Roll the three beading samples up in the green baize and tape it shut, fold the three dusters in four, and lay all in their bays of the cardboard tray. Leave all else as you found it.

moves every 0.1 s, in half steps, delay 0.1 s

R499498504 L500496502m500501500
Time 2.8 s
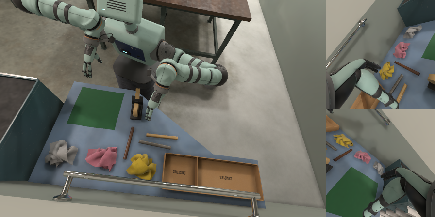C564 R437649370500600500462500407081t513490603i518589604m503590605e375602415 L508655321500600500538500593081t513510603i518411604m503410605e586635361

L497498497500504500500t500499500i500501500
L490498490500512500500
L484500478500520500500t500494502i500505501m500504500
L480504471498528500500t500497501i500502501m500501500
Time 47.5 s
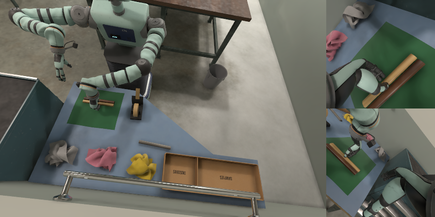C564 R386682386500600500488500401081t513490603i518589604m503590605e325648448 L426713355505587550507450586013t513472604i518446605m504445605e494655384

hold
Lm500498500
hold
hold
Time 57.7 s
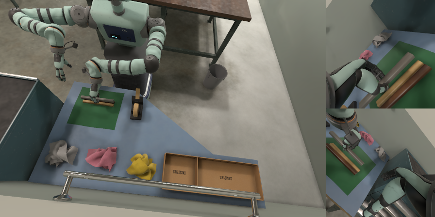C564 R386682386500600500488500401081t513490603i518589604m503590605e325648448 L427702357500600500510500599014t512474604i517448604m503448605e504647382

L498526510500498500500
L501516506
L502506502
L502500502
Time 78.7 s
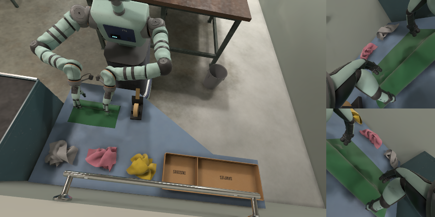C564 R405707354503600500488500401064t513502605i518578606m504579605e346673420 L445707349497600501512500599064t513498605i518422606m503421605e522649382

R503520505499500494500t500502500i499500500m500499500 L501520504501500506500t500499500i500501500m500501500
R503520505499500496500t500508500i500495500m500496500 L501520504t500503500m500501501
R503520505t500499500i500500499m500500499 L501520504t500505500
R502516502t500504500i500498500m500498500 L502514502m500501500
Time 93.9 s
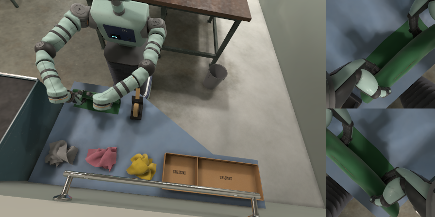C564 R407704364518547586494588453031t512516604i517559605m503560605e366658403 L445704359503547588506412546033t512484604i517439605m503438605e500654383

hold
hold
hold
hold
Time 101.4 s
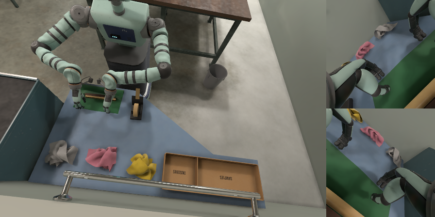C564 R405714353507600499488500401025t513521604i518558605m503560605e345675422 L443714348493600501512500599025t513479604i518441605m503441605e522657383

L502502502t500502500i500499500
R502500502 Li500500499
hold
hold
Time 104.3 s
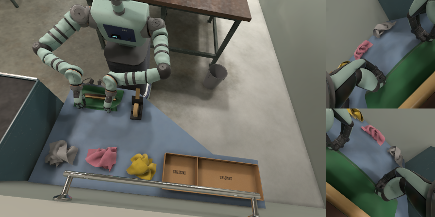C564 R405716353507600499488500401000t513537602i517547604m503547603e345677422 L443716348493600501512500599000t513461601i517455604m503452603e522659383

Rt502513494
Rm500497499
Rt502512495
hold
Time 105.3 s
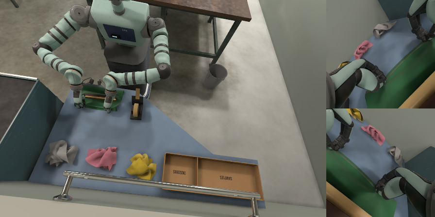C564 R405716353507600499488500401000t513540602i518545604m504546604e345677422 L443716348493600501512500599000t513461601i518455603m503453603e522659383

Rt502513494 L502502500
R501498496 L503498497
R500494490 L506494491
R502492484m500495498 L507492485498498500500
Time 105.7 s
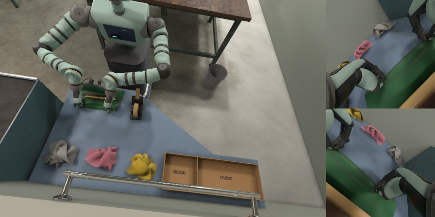C564 R405716352507600499488500401000t511539602i516544604m504546604e345676422 L443716348493600501512500599000t513461601i518455603m503453603e522659383

R504492480 L506492481i499509497m501504499
R506494481496500501500 L507492479498500502500t502489495
R506494481 L509494477496500501500
R505496479496500501500 L509496477496500501500t502488495i499510496
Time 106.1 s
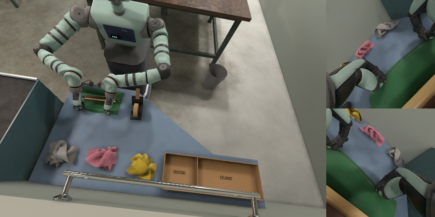C564 R406715348507600498488499401000t511540602i516545604m503546604e348676420 L444715343493600500512501599000t513460601i518455604m504453604e523659383

R507496477496500501500 L509498477496500501500m500505498
R507498477496500501500 L507498477496500501500
R508498475496500501500 L508498475496500501500i499511495
R508496475496500501500 L510498475496500499500t502487494
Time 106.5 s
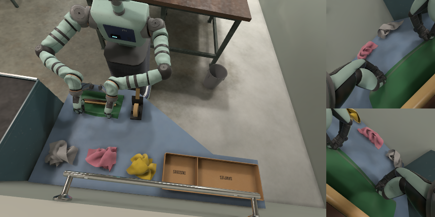C564 R407715342506600496488497401000t511540602i516545604m503546604e351677417 L446715337492600497512504599000t513460602i517455604m504453604e523659383

R510496475496500499500 L510496475496500499500
R510496475494500499500 L510496474496500501500
R510496475494500501500 L510498474496500501500
R509498479 L506498481496500501500m500506498
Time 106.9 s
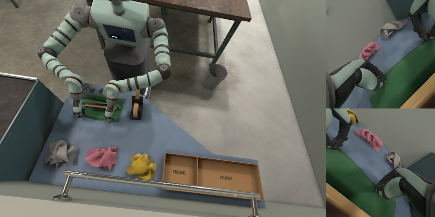C564 R409715336506600493488494401000t511540602i516545604m503546604e354677414 L447715331492600494512507599000t513460602i517455604m504453604e523660383

R507498487 L505496487
R505496497
Li500512495
R500496502
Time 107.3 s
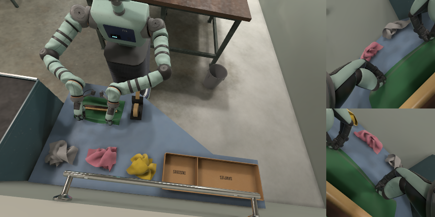C564 R410715332506599491488492401000t511540602i516545604m503546604e357678413 L448715327492599493512508599000t512460602i517455604m503453605e523661383

hold
hold
R499498496 L499498494m501506497
R499498487 L499498487t503487494
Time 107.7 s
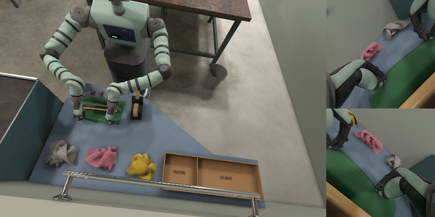C564 R410715332506599491488492401000t511540602i516545604m503546604e357678413 L448715327492599493512508599000t512459601i518456604m503453605e523661383

R496496481 L498496481
R495496476 L497496477500500500500
R498496473500500500500 L495496474502500500500
R498496473 L495494474
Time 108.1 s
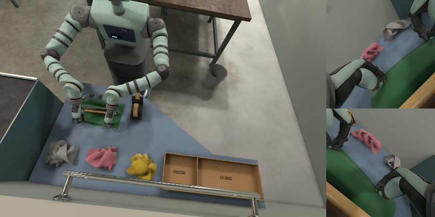C564 R409715327506599492488492401000t511540602i516545604m503546604e359677411 L447715322492599493512508599000t513459602i518456605m504453605e521661383

R495496474502500500500 L497494475
R495496474 L497496475500500498500
R495494474 L497496475
R497494475500500500500 L495494474502500500500
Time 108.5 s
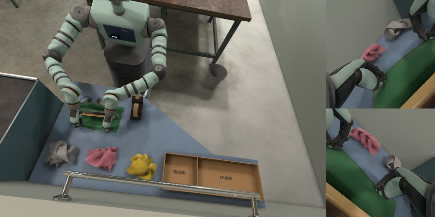C564 R408715320506600493488494401000t511540602i516545604m503546604e364676408 L446715316493600495512506599000t513459602i518456605m504453605e516661382

R496494472502500498500 L498492473502500500500
R496494472504500499500 L498492473504500499500
R497492475506500501500 L498492473506498499500
R500488482506500499500 L499488479506498499500
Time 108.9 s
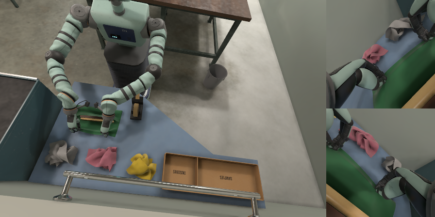C564 R407714314507600496488497401000t511540602i516545604m503546604e369674405 L445714309493600499512502599000t513459602i518456605m504453605e509661383

R499478496 L501480496
R500472508 L504474511e504484499
R502470517 L504470517
R503472521 L503470521t503488494
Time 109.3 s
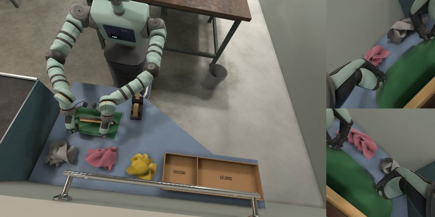C564 R407710313507600498488499401000t511540602i516545604m503546604e372671403 L445710308493600500512500599000t512458601i518456605m504456604e506659383

R503476523496500501500 L503476523496500501500m500504498
R505480524494500501500 L503480525494500501500
R502488517 L502488519
Li498512495
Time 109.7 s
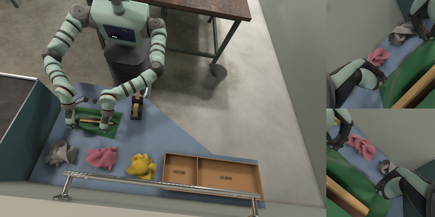C564 R408706317507600495488496401000t511540602i516545604m503546604e367670405 L446706313493600497511504599000t512458601i518456605m504456604e512656382

hold
Lt503490495i499511495
Lt502498499i500506498m500501500
R502498502 L502496502t501499499i500505498
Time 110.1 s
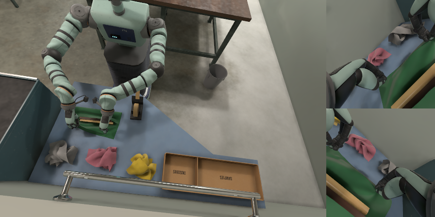C564 R408706317507600496488496401000t511540602i516545604m503546604e366671405 L446706313493600498511503599000t512458601i519456605m504456604e512656382

R500500498502500502500 L502498500500500498500t501504501i500501500m500499501
R499506494503500505500 L501502496501500496500t500511502i501495501m500495501
R500510490503500507500 L501506494501500494500t500512502i501493501m500494501
R498510489503500507500 L501506494502500492500t500512502i500493501m500494501
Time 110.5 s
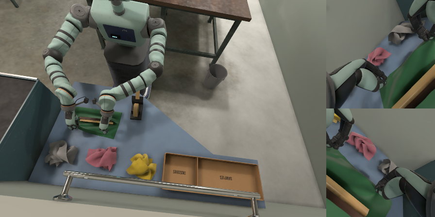C564 R407708316504600497488498401000t511540602i516545604m503546604e368670404 L446707312495600498512502599000t512465603i519453606m504453605e511656382

R498508489505502507500 L501504496502500492500i499495500m500496500
R500510492 L501504496t500506501i499495500m500495500
R499512494502500502500 L501506496500500498500
R499512496 L503506497t501504500i499496500m500496500
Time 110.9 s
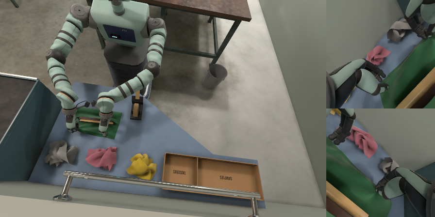C564 R407711313500600500488500401000t511540602i516545604m503546604e373670402 L446709310500600500512500599016t512475604i519446606m503447605e507657382

R497512495 L503506497t501503500i499497499m500496500
R498510498 L502504498t501503500i499497499m500496500
R500504500 L502502500t500503500i500497500m500496500
R500500502t503511495i500490495m501496498 L502502502t500503500i500497500
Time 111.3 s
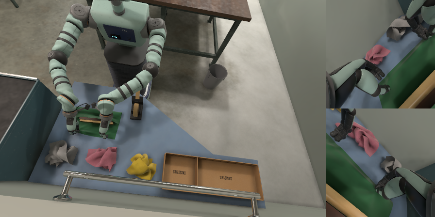C564 R406714312500600500488500401000t511540602i516545604m503546604e375671402 L446711309500600500512500599024t513479604i518442605m503442605e505658383

Rt502503499i501495498m501499500
Rt502491502i501504500m500504501 L501498504t500502500i500498500m500499500
R499496504t501487503i501507501m500506501 L501500504
Rt501486503i501507501m500506501 Lt500502500m500499500
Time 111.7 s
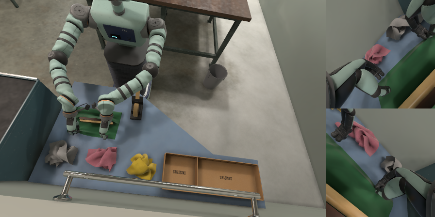C564 R406714311500600500488500401000t512536603i517547604m504548605e375671402 L446712309500600500512500599029t512481604i518440605m503440605e504658383

Rt500490501i501506500m500506500 L501498504i500499500
R501494504i500504500m500504500 L501498504i500499500m500499500
R501494506t500495500i500505500m500504500 Lm500499500
R501494506m500503500 L503498503t500501500i500499500m500498500
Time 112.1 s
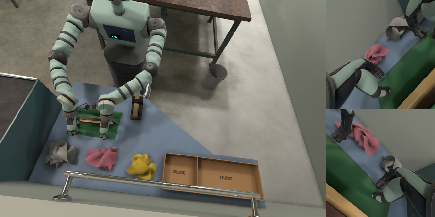C564 R406714312500600500488500401017t512524604i518554605m504555605e375671402 L446712309500600500512500599032t512483604i518438605m503439606e504659383

R501492506t500495500i500505500m500505500 Li500499500m500499500
R501492506t500496500i500504500 L501498504t500502500i500499500m500499500
R500492508t500495500i500505500m500505500 Li500499500
R500492508 Li500499500m500499500
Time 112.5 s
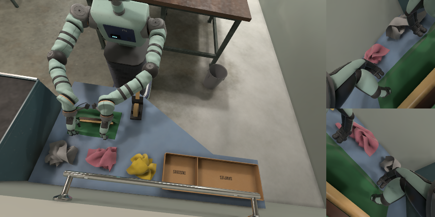C564 R406713312500600500488500401028t512519605i518560605m504560605e374671402 L446713309500600500512500599034t512484604i518437605m503437606e504659383

R501492506t500496500i500503500m500503500
Ri500502500m500502500
hold
hold
R501496504
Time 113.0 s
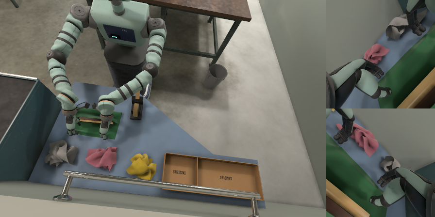C564 R406713313500600500488500401036t512515605i518563605m504564605e373671403 L446713309500600500512500599036t512485604i518437605m503436606e504659383

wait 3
R501496504
L503496505
hold
L501496504
hold
hold
R499498504 L499500504
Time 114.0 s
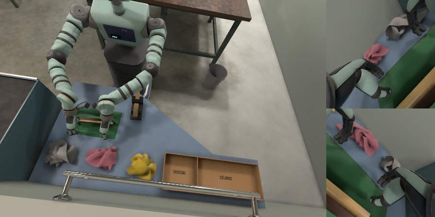C564 R406713313500600500488500401036t512515605i518563605m504564605e373671403 L446712309500600500512500599036t512485604i518437605m503436606e505659383

R499502506 L497502505
R498506508 L495506505
R496506507 L495508505
R497506505 L494506507
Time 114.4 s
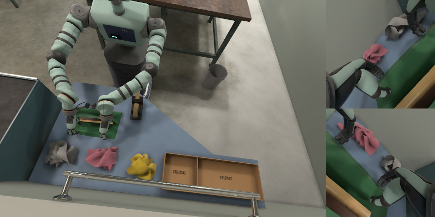C564 R406714314500600500488500401036t512515605i518563605m504564605e373672403 L445714309500600500512500599036t512485604i518437605m503436606e504660383

R499504504 L497502505
L499500504
hold
hold
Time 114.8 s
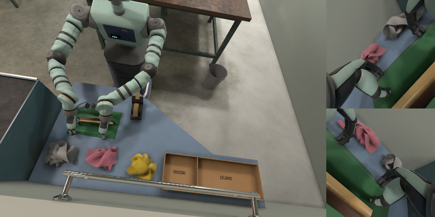C564 R405715314500600500488500401036t512515605i518563605m504564605e372672403 L444715309500600500512500599036t512485604i518437605m503436606e502661383

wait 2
R501500504 L503500505
L503502505
L501502504
R500500502 L502502502
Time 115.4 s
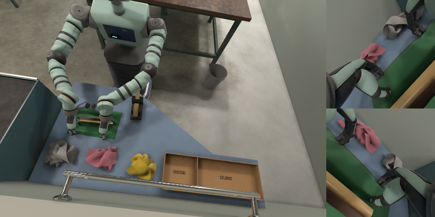C564 R405716314500600500488500401036t512515605i518564605m504564605e372673404 L444716309500600500512500599036t512485604i518437605m503436605e503661383

hold
R501502504t501505500i500498500m500499500 L501502504t501496500i500503500m500501500
Rt501513498i500493499m500496499 L503502507t501487498i500508499m500504499
R501502506t502521495i500487498m500493499 L502504509t502479495i499514497m500507498
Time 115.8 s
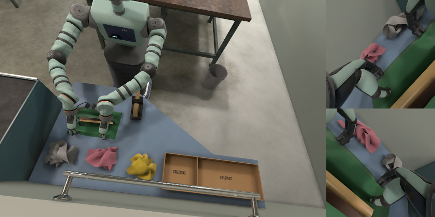C564 R405716314500600500488500401035t512515604i518563605m504563605e372673404 L444716309500600499512501599035t512484604i518437605m503436605e502661383

R501502506t502524492i499485496m500492498 L503502507t502476493i499515496m500509498
R501500506t502518494i499488497m500492499 L501500506i500512496m500508498
R500500508t499487504i500506502m500501502 L500500508t501491497i500507498m500506499
R502498509t499485505 L502498509t501493498i500506499m500505500
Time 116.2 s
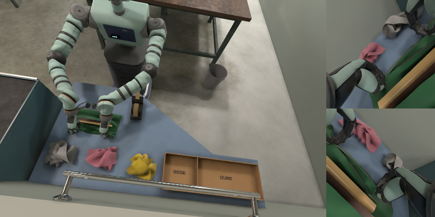C564 R405716315500600500488500401002t514538599i517549602m504555603e371673404 L445717310500600500512500599002t514463599i517451602m503446603e503661383

R502500509t499495502i500501501m500501501 L502500509t500495499
R501502506t501512496i500492498m500497499 Lt501493498i500508498m500504500
R501504506t502521493i500486496m500493498 L503502507t500495499i500507498
R501502506 L502502509t501493498i500508498m500503500
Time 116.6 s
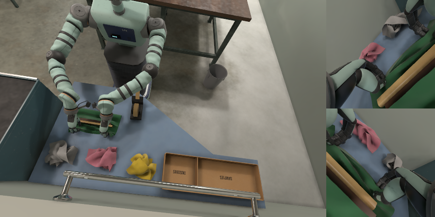C564 R405716316500600500488500401010t513531602i517551604m504555604e371674404 L445716311500600499512501599000t514462600i517451603m503450603e504661383

R500500508i500492497m500496499 L502504509t500494498
R500502508t501512495i499490497m500497500 L502504509t501489495i499511496m500504499
R502502509m500497500 L502504511t501487494i499512495m500505498
R500502508t501513494i499488496 L502504509i499513495
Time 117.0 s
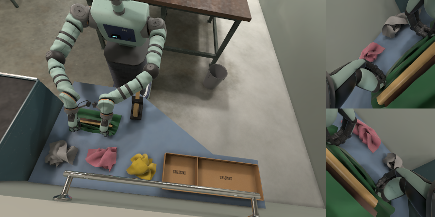C564 R406716317500600500488500401000t514538601i518549603m504549603e370674405 L445716312500600499512501599000t514462601i518452604m503452603e506661383

R501504506t502514494m500497499 L503504507
Ri500487495m500497499 Lm501504499
R501504504 L501504504t501487494i499513495
R501502504t502515493m500497499
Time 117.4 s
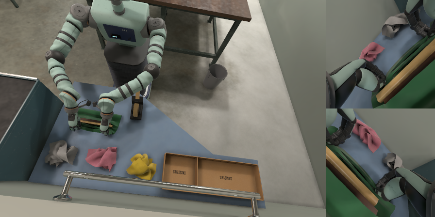C564 R406716318500600500488500401000t513538601i517549604m503547603e369674405 L445716313500600499512501599000t514461601i517452604m503454603e506661383

Ri499486495 Li500513495
Rm500496499 Lt502486493m500504498
hold
Rt502515493 Li498511495m500505498
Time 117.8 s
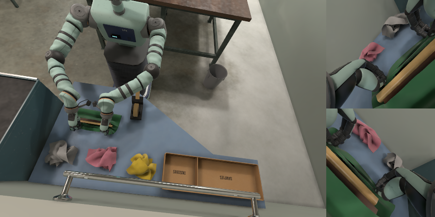C564 R406716318500600500488500401000t513538602i518548604m503547603e369674405 L445716313500600499512501599000t515459601i519456604m504455603e506661383

Ri499486494m501496498
Rt503516492 Lm500504499
Lt502489495
Li499512495
hold
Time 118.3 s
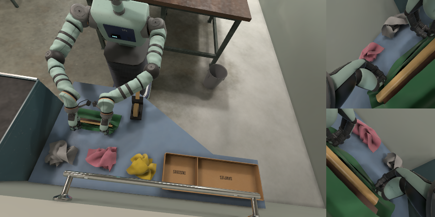C564 R406716318500600500488500401000t513538602i520546604m504547603e369674405 L445716313500600499512501599000t513458600i518455604m503456603e506661383

R502500502 L503502503t502488494
R502494502 L502496502t502488494m501504498
R501486504 L503488503
R501478504 L503478505502502498500
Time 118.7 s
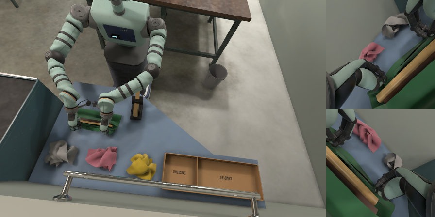C564 R406716318500600500488500401000t513538602i520546604m504547603e369674405 L445716313500600500512500599000t513458600i520457604m504456603e507661383

R502474509498500502500 L502474511500502500500m500505498
R501476515496500501500 L503476515496500501500
R502480519494500501500 L504480517494500501500
R503482521494500501500 L503482521492500500500i497511495
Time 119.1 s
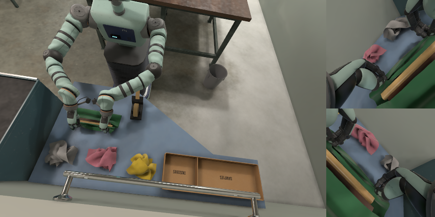C564 R406711320500600498488498401000t513538602i520546604m504547603e367673406 L445711315500600498513502599000t513458600i520457604m504456604e509658382

R503486523494500501500 L503486525494500501500
R505490524494500501500 L505490526494500501500t503488494
R503492525494500501500 L505492526496500501500i496508496
R503494525496500501500 L503494525496500501500t502488494
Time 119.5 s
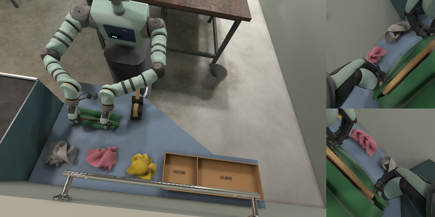C564 R406709324499600492488492401000t513538602i520546604m504547603e362674408 L446709320499600492513508599000t513457600i521461603m504456604e515657382

R503496525496500501500 L503496525496500501500
R503496525 L505496526496500499500i497508496
R505494526496500499500 L505494526496500499500t503488494i497509496m500506498
R505494526496500501500 L505494526496500501500
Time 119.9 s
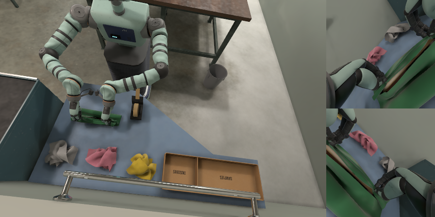C564 R407708330498599489488489401000t513538602i520546604m504547603e359675411 L446708325499599489512511599000t512457601i517459603m503456604e518657382

R502496527498500502500 L503494525t505487493i500510495m501505498e508496500
R503494525498500500500 L503494525498500500500e506494501
R503492523498500500500 L503494525498500500500t506486493m501505497e506498501
R503492523 L503492525
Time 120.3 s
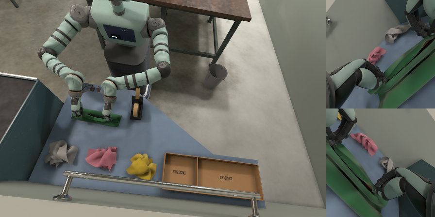C564 R408707335498599486488486402000t513538602i520546604m504547603e355676413 L447707330498599486512514598000t512456600i519462602m504457604e521655382

R503494521 L504494519500500500500t503488494i497507497
Li497506497
R502498502500500500500 L501498504i497507496
Li498508496
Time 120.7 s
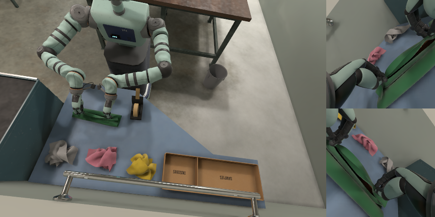C564 R408707338498599486488486402000t513538602i520546604m504547603e354676414 L447707333498599486512514598000t512455600i518461603m503457604e523655383

Lt503493496i499506497m501505498
Lt502501500i500501500m500502500
Lt500508502i500496502m500499501
Li501496503
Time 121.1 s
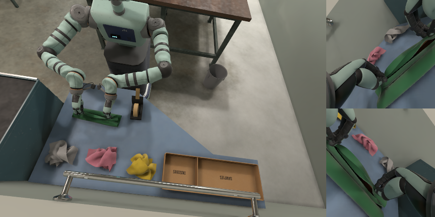C564 R408707338498599486488486402000t513538602i520546604m504547603e354676414 L447707333498599486512514598000t511456600i518461603m503456604e523655383

hold
Lt500506502
R499494496502500500500 L500492502t499507501i501496501m500498501
R499492487506500499500 L499488504502500500500t499511502i502493502m500496501
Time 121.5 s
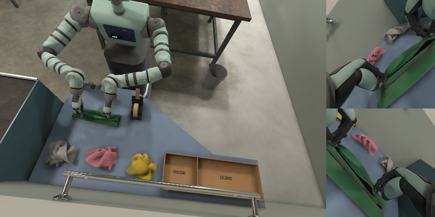C564 R408707337498599486488486402000t513538602i520546604m504547603e354676414 L447707333499599486512514598000t511458600i519459605m503457604e523655383

R500490482511500498500 L499484504506500499500t499514503i502489503m499493502
R499492475513500499500 L499482504506500499500t498513502i502492502
R498492473513500499500 L497482505506500499500t500509501i500494500m500494500
R497494475511500498500 L497482505506500499500t501504501i499498499m501497500
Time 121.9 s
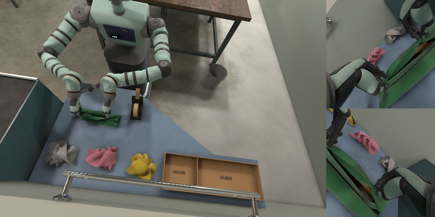C564 R407706332499600495488495401000t513538602i520546604m504547603e357674411 L447704334499599490512510599008t510471602i521450608m502450606e522653382

R497496475511500498500 L499484506506500499500t501505501i498495499m501495500
R497498475509500498500 L499486506506500499500t501503501i499497499m500497500
R497502477508500500500 L499488504506500499500t501505501i499495500m500495500
R497504477508500500500 L497488505506500499500t501502501i499497500m500498500
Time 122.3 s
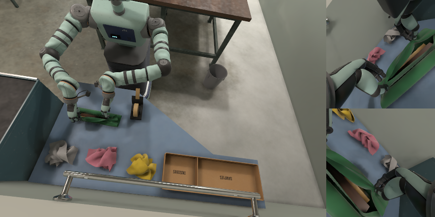C564 R407706327501600503488503401000t513538602i520546604m504547603e362672407 L446701334499600495512505599018t511476603i519446606m503446606e521651382

R497508477506500499500 L498490508504500499500t501505501i499495500m500495500
R499510479506500499500 L498490508504500499500t501501501i499499499m500498500
R498510481506500499500 L500494508t501505500i499495499m500495500
R498512481504500499500 L501496506502500500500t501501500i499499500m500499500
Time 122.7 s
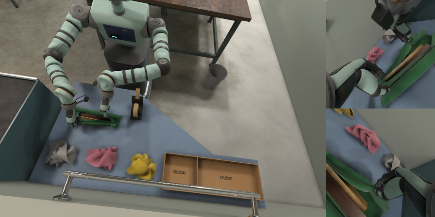C564 R406709321501600510488510401000t513538602i520546604m504547603e368670404 L446700336500600499512501599026t512480605i518442606m503441606e520650382

R500514484504500501500i497488495 L503500507t500506500i500494500m500495500
R499514487504500501500 L502502509t500501500i500499500m500499500
R500512492 L501502506t500505500i500495500m500495500
R499508496500500500500 L501502504
